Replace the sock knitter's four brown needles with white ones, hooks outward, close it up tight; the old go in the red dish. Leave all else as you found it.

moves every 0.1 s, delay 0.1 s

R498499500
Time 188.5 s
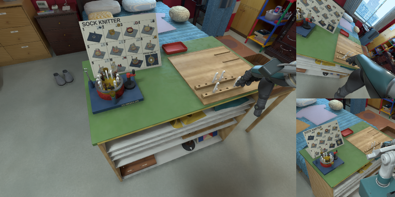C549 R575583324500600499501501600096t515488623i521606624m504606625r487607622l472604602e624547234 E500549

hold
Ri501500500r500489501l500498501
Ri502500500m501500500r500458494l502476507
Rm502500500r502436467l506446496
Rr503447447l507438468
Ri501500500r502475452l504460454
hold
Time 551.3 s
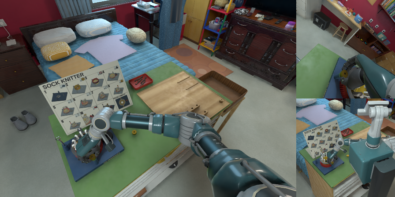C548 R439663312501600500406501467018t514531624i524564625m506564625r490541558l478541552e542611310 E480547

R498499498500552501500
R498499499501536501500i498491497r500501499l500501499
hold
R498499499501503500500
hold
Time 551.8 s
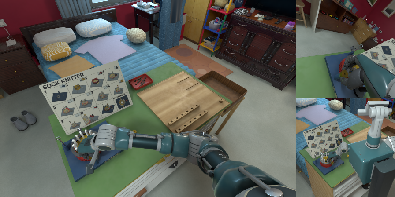C547 R439663312500600500403500525018t515530625i523564625m506563625r490542556l478542551e545620302 E480547

hold
Rt502510498i500495499m500496499
R498499499501496499500t500501500i500499500m500499500
R499499499501478499500t500499500i500501500m500501500
R499500498500459499500t500499500i499502500m500502500
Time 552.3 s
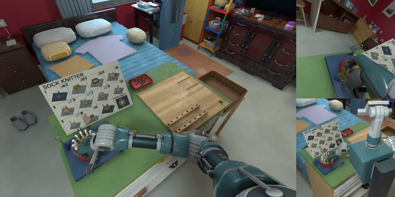C547 R439663312501600500401500515021t515528625i524564625m506564626r490542556l478542551e544618304 E480547

R500500499500449500500t500499500i500503500m500503500e489472527
R500500499500447500500t500498500i500503500m500503500
R500500499500445500500t500495500i500504500m500504500r500499502l500499501
R500500499500444500500t500496499i500502500r500498506l501498505
R499499499500443500500t500498499l500498504
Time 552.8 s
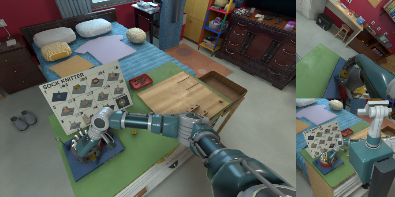C548 R439663312500600501428501431030t515524625i523569625m506569626r490541558l478541552e533606314 E480547

R500500498500443499500l501498504
R500500498500443499500t500501500r500500502l500499505
R500500498500444499500r500500502
R500499498500460499500r500500502
R501499498500481499500r500500502
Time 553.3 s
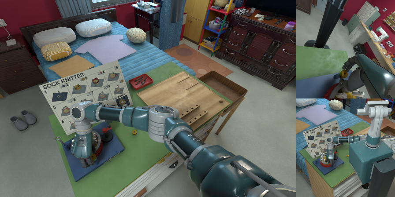C548 R439663312499600500510500400030t515524624i523569625m506569626r490540564l478539559e509598314 E480547

Rr500500502
hold
R500500499500500499500
hold
hold
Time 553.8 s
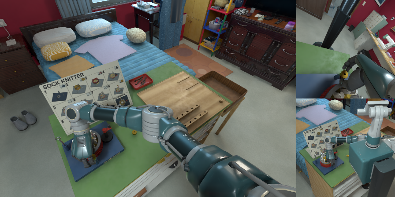C548 R439663312500600500514500401030t515524624i523569625m506569626r490540565l478539559e507598313 E480547

Rt500505500i500495500m500495500
Rm500494500
Rt500505500i500495500
Rt500502500i500495500m500494500
Rt500499500i500494500m500499500
Rt500504499i500498499m500498499
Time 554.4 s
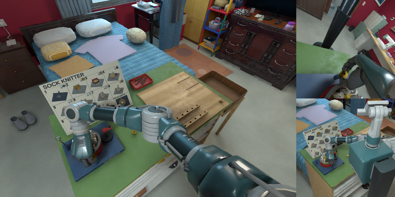C548 R439663312500600500514500401021t515527625i524563626m506564626r490540565l478539559e507598313 E480547

Rt501511497i499497498m500495497r500500499l501500499
Rt501517495i499495497m500492496r500500497l501500497
R500500499500508500500t501513496i499495498m500494497
R500500499500528500500t501512497i499494499m500493498r500500497
R500499499500546500500r500500497l501501497e546514506
R500499499500555501500t501513497m500493498
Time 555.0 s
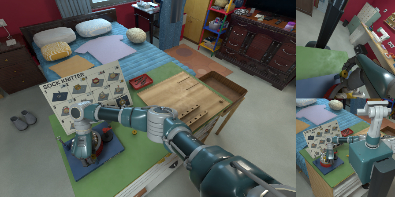C548 R439663312500600500480500402019t515530624i524563625m506564626r491540562l479539556e516601314 E480547

R500500499500557501500t501515496i499493498m499491497r500500497
R500500499500557500500t502516495i499492497m499490496r499500497l500500498
R499500499500556500500l500500498
R499500498500555501500r500501498e537520484
R499500498500555501500l500501498e529527477
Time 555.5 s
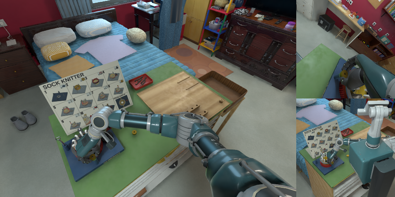C548 R439663312501600500408501461018t515530624i524563625m506563625r490540558l479540553e540610311 E480547

R499500498500554501500
R499499499500549500500r499501499
R499499499501532500500
hold
Rr500502499l500501500
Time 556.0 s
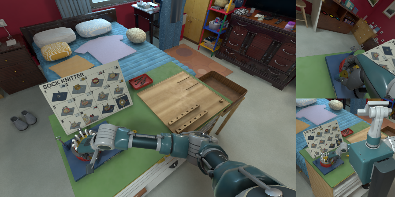C547 R439663312500600500403500525018t515530624i524563625m505563625r490541557l479541551e544620301 E480547

R499499499500500500500
Rm500492497
Rt501507498i499496499m500496498r500499500
R499499499500499500500t499500500i500501500m500501500l500499500
R499499499500486500500t500499500
R499500499501467499500t500499500i500502500m500502500
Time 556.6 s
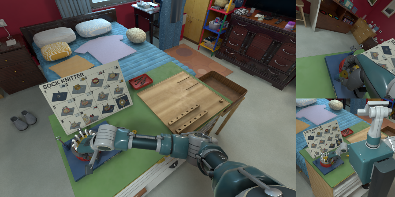C547 R439663312500600500402500519021t514528624i524564625m505564626r490542556l478541551e544619303 E480547

R500500499501452499500t500499500i500503500m500502500e491472527
R500500500500447500500t500497500i500504500m500503500
R499499499499445500500t499497500m500503500
R499500499500444500500t500498500i500502500m500503500r500499502l501500501
R499499498500443500500r500498503l500500503
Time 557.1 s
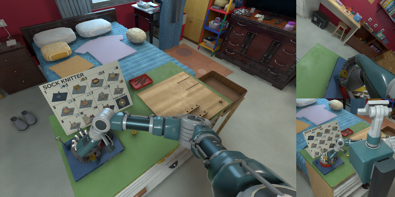C548 R439663313500600501423501436028t515525624i524568625m505568626r490541557l478541551e534608313 E480547

R500500498499443500500i500501500m501501500r500499506l500499503
R500499498499443499500r500500504l501499506
R501500498500443499500r500500503l501499504
R500499498500453499500r500500502
R501499498500474499500r500500502l500500502
